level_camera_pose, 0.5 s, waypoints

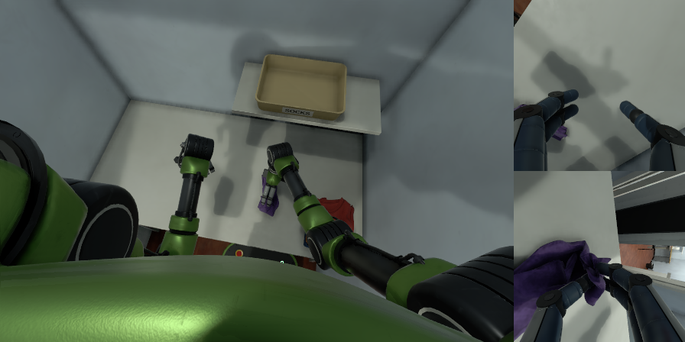R 40 900 249, -25 65 -72, -22 -76 -61, 0, tips 0 -9 144, 12 4 147, -12 4 147. L -204 795 376, 0 100 0, -52 0 85, 56, tips 0 37 146, 12 -36 147, -12 -36 147. Base. Camera 967, 0 92 39, 100 0 0
R510725312475565428478424439000t500500500i500500500m500500500 L449699344500600500448500585056t500500500i500500500m500500500 B500500500

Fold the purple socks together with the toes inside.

R511729316478553418486415449001t500527484i500478487m500478487 Lt500501500
